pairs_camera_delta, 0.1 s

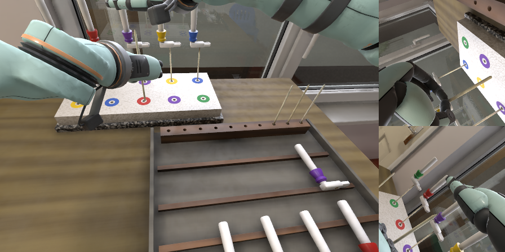R -92 -179 355, -30 41 86, -66 -74 13, 25, tips 46 87 63, 22 121 81, 3 129 86. L -101 -117 387, -32 -26 91, -94 20 -27, 0, tips 14 -31 91, 16 -43 92, 6 -37 55. Base. Head -9 23. Camera 374, 6 -70 -71

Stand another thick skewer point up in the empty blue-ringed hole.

R: position x=+0 y=+0 z=+0 grip=-1 thumb thumb_x=+1 thumb_y=+0 thumb_z=+0 index index_x=+0 index_y=+0 index_z=+1 middle middle_x=+0 middle_y=+0 middle_z=+1 | L: position x=-46 y=-22 z=+13 rotation rx=+0.1 ry=-2.1 rz=-1.4 grip=+1 thumb thumb_x=+0 thumb_y=-3 thumb_z=-1 index index_x=+0 index_y=+3 index_z=-1 middle middle_x=-1 middle_y=+0 middle_z=+2 | base forward=+0 left=+0 turn_left=+0.0
